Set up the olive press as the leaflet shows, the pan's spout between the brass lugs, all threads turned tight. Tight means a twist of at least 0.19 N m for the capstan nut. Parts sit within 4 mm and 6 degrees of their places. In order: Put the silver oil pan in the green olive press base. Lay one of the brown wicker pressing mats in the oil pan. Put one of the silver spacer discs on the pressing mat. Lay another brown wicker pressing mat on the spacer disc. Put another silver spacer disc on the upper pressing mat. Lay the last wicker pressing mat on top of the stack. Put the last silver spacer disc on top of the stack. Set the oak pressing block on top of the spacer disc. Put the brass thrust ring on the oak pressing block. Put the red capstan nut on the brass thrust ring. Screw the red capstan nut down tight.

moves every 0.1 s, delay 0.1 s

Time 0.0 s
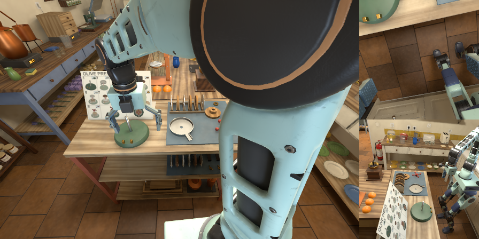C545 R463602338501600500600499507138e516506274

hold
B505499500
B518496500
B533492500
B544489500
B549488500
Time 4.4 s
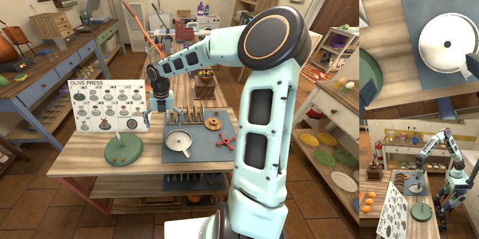C545 R483630369500600500600500507138e540523313

R501523500500500500460
R500524499500500500460
R500524500500500500460
R501523500500500500460e500510511
R501521500500500500460e500510510
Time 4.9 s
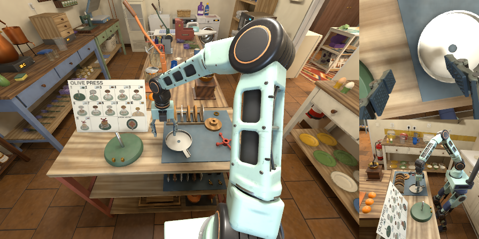C545 R484643368500600500600500507078e539527318

R500520500500500500464e498509509
R500520499e497508508
R500519499e498508507
R500515500e498507506
R500509500e499503504
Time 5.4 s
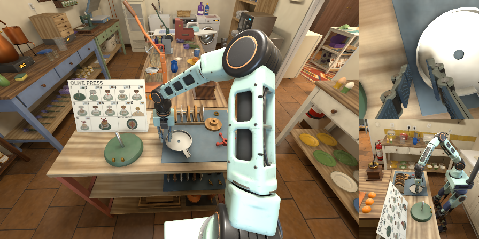C545 R484654368500600499600500507028e538533324

R500503500e500500501
Re500499499
hold
R500499500500500500472
hold
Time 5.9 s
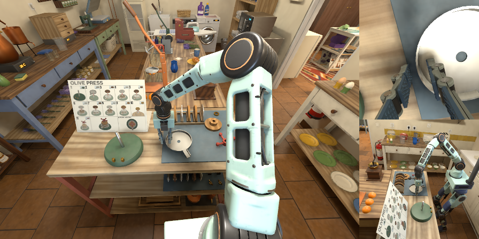C545 R484657368500600500600500507028e538534325

R500500500
hold
hold
hold
R500498500
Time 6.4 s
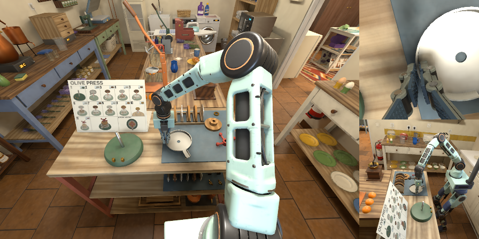C545 R484657368500600500600500507005e538534325

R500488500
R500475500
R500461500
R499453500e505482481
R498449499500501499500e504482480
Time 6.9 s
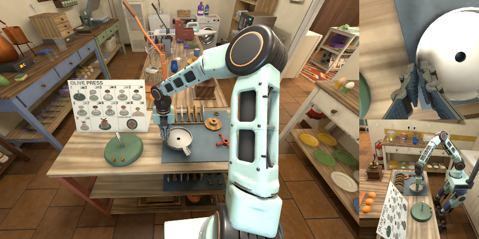C545 R484647368499600500600501507005e539529320

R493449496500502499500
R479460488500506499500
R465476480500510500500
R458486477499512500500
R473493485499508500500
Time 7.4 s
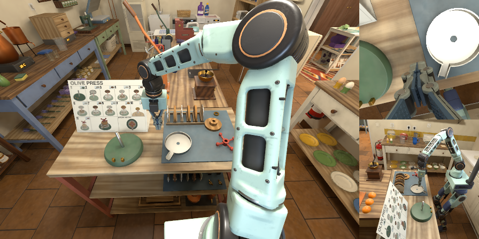C545 R475624364500600501600500498000e535520310

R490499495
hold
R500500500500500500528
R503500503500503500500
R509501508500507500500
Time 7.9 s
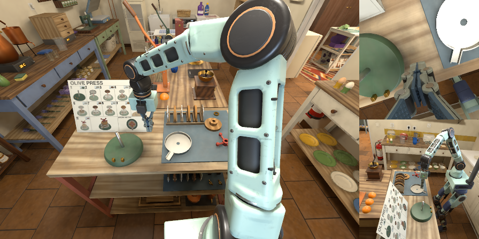C545 R468622360500600500600500491000e531519309

R515503514500511500500
R518503518500515500500
R520504520500517500500
R522504521500518500500
R522505521500518500500
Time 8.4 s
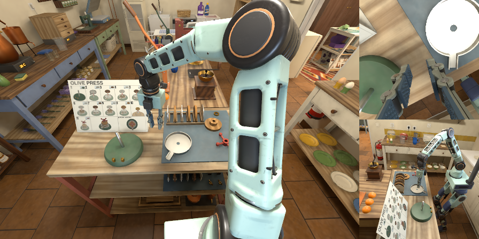C545 R476624367500600500595500469028e533520310

R522506521500518500500
R518516518500515500500
R513530512500510500500e504512515
R507533506500506500500e503513515
R503527502
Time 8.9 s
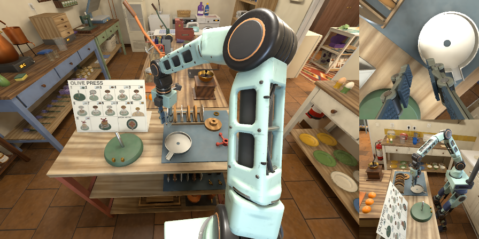C545 R486632377500600500582500443028e535524315

R499515500
R499506500
hold
hold
R500511500
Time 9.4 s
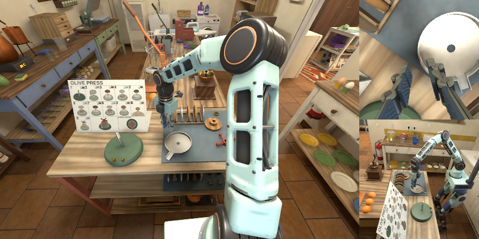C545 R487639377500600500581500441028e535527318

R499524499
R499530499
R499529499
R500525499
R500520500
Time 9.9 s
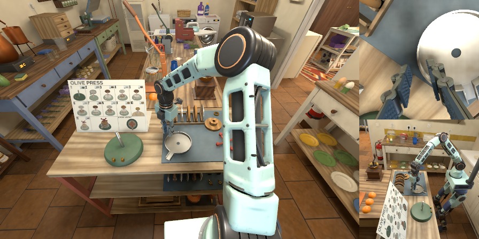C545 R486651377500600499581500441028e533531323

R500511500
hold
R500500500
hold
R500500500500500500472
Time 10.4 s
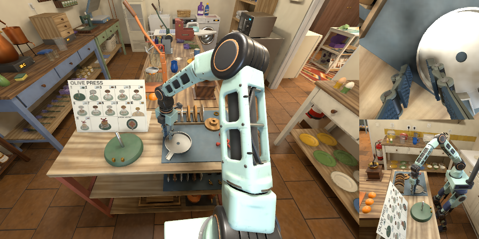C545 R486656377500600500581500441028e532533325

hold
hold
hold
hold
hold
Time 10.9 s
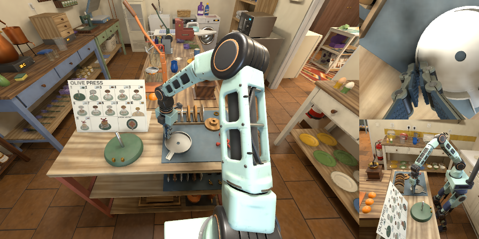C545 R486656377500600500581500441004e532533325

R500498500
R500488500e504495496
R500474500e506490491
R501460500e505484485
R500451500e504482481
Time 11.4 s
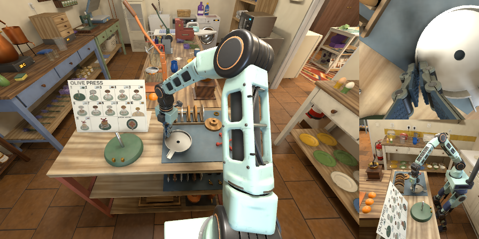C545 R486651377500600500581501441003e534531322

R497448498500499499500e502482480
R491449494500497499500
R478460485500492499500
R464474476499488500500
R457486471499486499500
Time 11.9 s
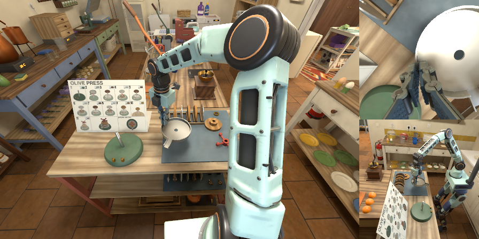C545 R481626374500600501584501446003e533521312

R456490469500485499500
R455490468500484500500e484500499
R456490469499485500500
R459491472499486500500
R461492473499487500500
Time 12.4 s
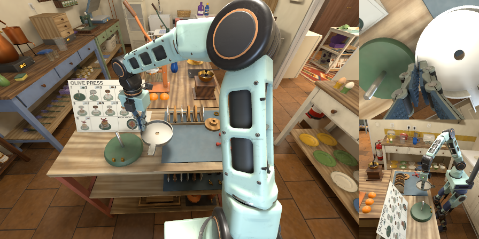C545 R458619358500600501596500471003e524520309

R469493478500490500500
R479495485500493500500
R490498493499496500500
hold
hold
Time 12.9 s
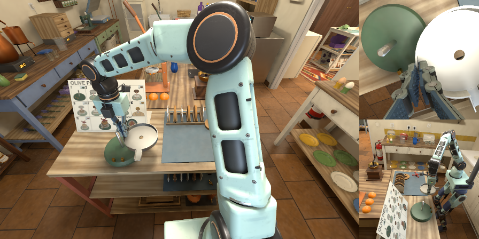C545 R443617348500600500599500488003e517521310

hold
R490500503
R478500508500501498500
R466501513
R458501516500502498500e464529519
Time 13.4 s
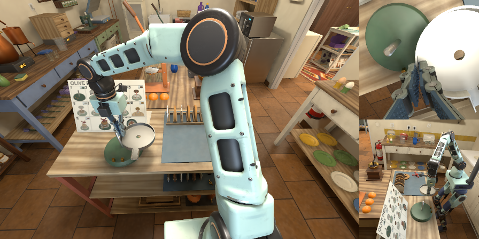C545 R439617350501600500599499488003e513524312

R456502517500502498500e460534517
R456502517501502498500
R463502514
R471503511501501499500
R483506508
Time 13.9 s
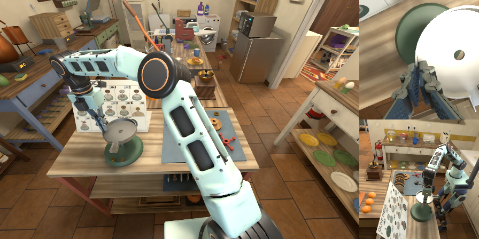C545 R416618359505600499599495485003e491542320

R492511504
R498512501
R500512500
R500516499
R500522500
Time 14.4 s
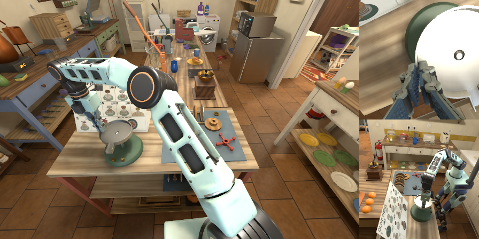C545 R411624361505600500599495484003e485548321

R501531500
R501537500e501514509
R500538499e500516509
R500535500e499513505
R500527500
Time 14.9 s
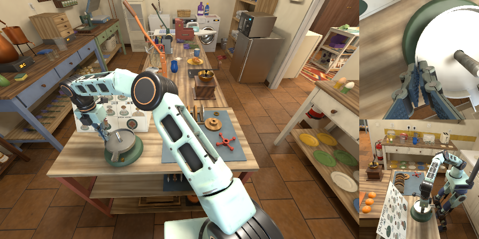C545 R411641361505600500599495484003e485554324

R501519499
R501508500
R500502500
R500500500
hold
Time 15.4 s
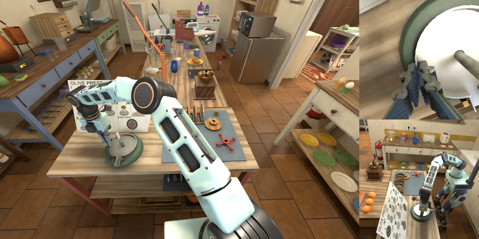C545 R411650362505600500599495484003e484557326

R500501500500501500540
R500501500500501500540
R500501500500500500540
R500500500500500500540
R500499500500500500540
R500500500500500500528
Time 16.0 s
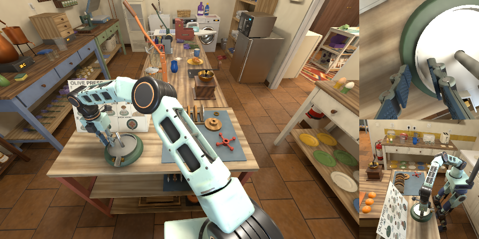C545 R411650362504600500599496484038e484557326

hold
hold
R500498500
R500487500
R500473500
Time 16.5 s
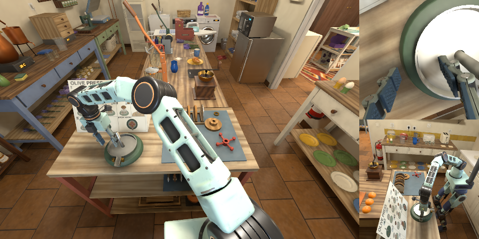C545 R411650362504600500599496484066e484557326

R500460500
R501452501
R503447502500501499500
R509451505500503498500e505488493
R524470514502509498500e514486500
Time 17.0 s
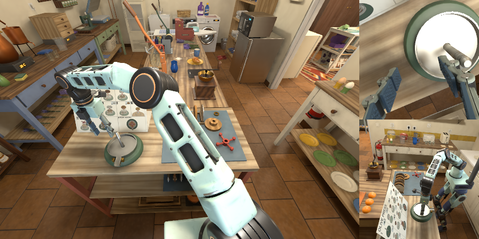C545 R412628362504600500598496483066e486548322

R539491523503516496500
R546502527504518496500
R545504526504518496500
R546504526504519495500
R546505526504518495500
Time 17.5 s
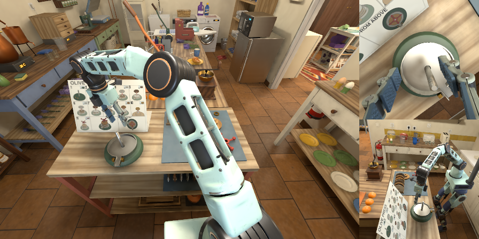C545 R431621373511599504590492457066e496540322

R546505527504518496500e518495505
R546504527504519496500e518497506
R546505526504518496500e514499505
R546505526504518495500e512500504
R545504526504518495500e511502505
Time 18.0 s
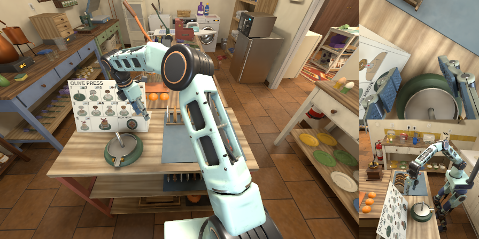C545 R457624387520598506569490428066e506538324

R546505526505518495500e510503506
R546505526504518496500
R545504526504518496500
R546504526505518496500
R546505526505518496500
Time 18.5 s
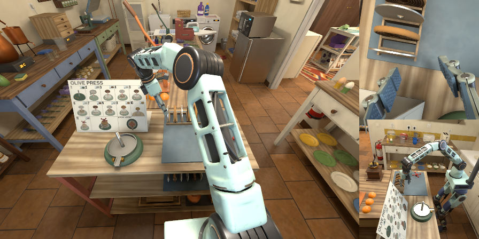C545 R482626400530595505539492408066e511540328

R546505526504518495500
R545506525504518495500
R544509523505515493500
R540512517504511491500e502519512
R528513509502506490500e499517509
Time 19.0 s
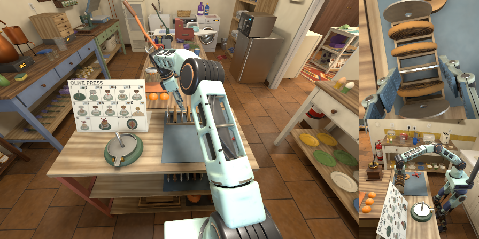C545 R507629413539592501507498400066e514548334

R516511503501502491500
R506506500501500494500
hold
hold
hold
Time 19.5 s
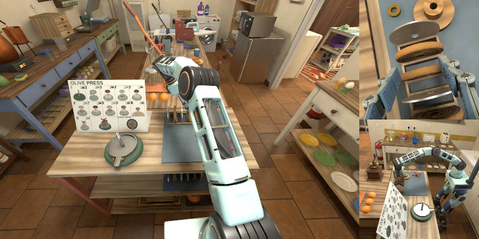C545 R516634415550586500501500400066e513554337

R499504499500499500540
R498508498500499500540
R498509498500500500540
R498509499500500501540
R499510499500500501534
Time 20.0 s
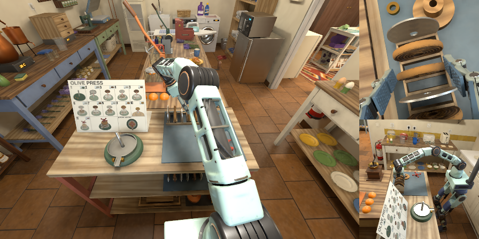C545 R515636415550586500501500400087e513554336

R500512499
R500517500
R500521500
R500522500
R500518500
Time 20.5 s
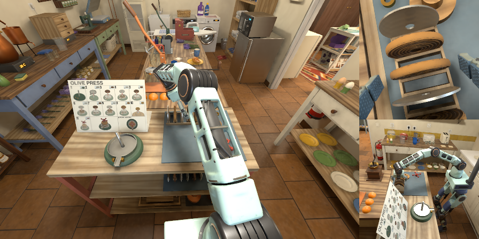C545 R515644415550587500501500400121e513557338

R499510500
hold
hold
hold
R500500500500500500467
hold
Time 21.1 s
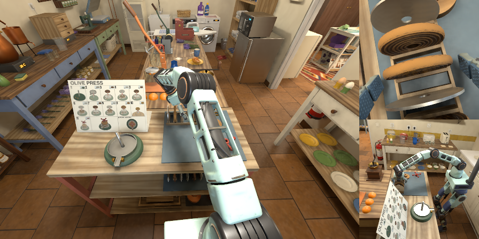C545 R515649415550587500501500400121e512559339

hold
hold
hold
hold
hold
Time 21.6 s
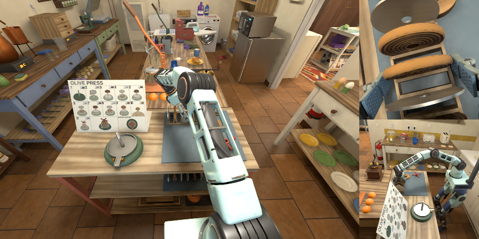C545 R515649415550587500501500400100e512559339

hold
R500494500
R500482500
R500468500500500504500
R499458501500500509500
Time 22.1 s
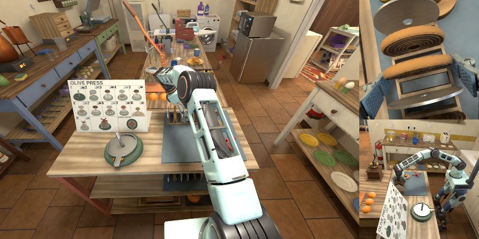C545 R515646415550587500502500400099e512557338

R499453501500500514500e526473490
R499452500500500517500e530473490
R493459495499500519500
R482473487499500519500
R470486479499500518500
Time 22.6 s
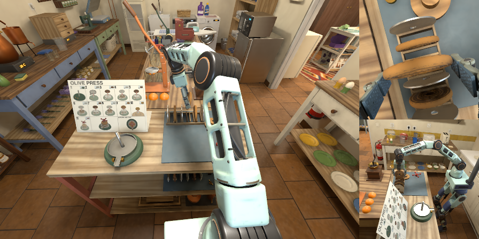C545 R513623414525597501502501400099e525543332

R462494473499500518500
R459499470499500519500
R458500469498501519500
R457500468498501519500e519485485
R458500469499500519500
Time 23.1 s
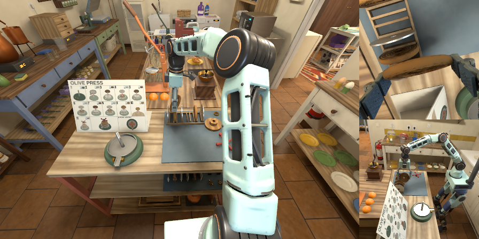C545 R493619400491600500502501400099e534530322

R458500468499500520500
R457500468499500520500
R458500469499500519500
R458500469499500519500
R458500470499500519500e522505500
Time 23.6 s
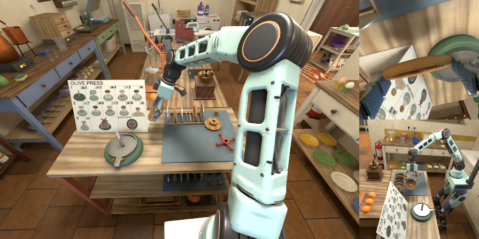C545 R469620383457590500501501400099e543524314

R458500469499500519500
R459500469499499520500
R458500469499499520500
R459501472499500519500
R462503477499500517500
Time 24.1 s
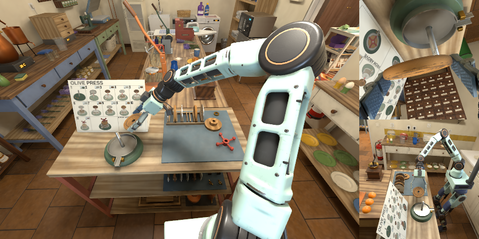C545 R446620366428570499502501400099e554530317

R467506483499500515500
R475508492499500512500
R484508498500500508500
R492504499
R498501499
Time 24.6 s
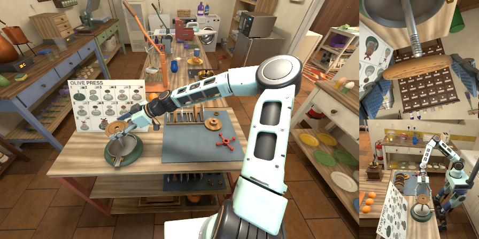C545 R430623359414551499502501400099e562548328

hold
hold
hold
R500501500
R500503500
R499504499
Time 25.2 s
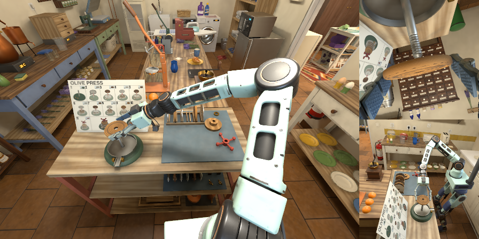C545 R430623359414550499502501400099e562549329

R499505498
R499505498
R500505499
R500505499
R500506499
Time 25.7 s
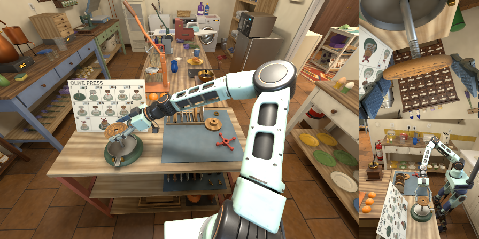C545 R429626358414550499502501400099e562551330

R500506500
R500506501
R500504500
hold
hold
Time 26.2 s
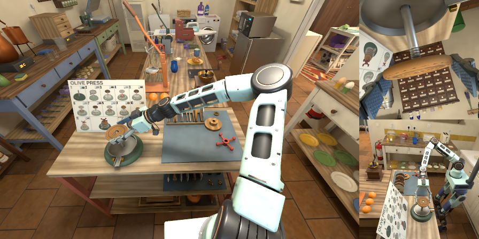C545 R429629358413550499502501400099e562553331

hold
R501510500
R501521500
R500531501
R500535500
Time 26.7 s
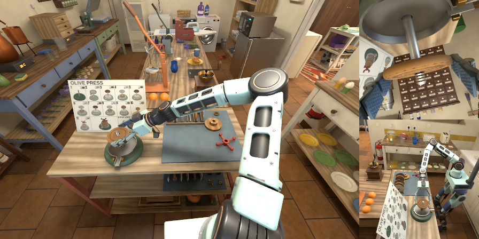C545 R429635358413550499502501400099e563557333

R501535500
R501532500
R500525500
R500517500
R501508499
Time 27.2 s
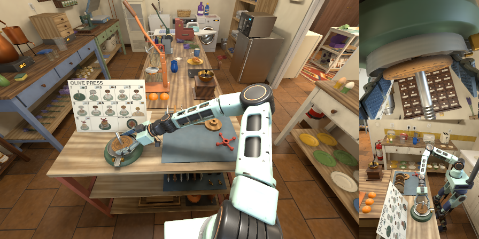C545 R429652358413550499502501400099e563572339

R501503500
hold
hold
R500500500500500500510
R500500500500500500505
hold
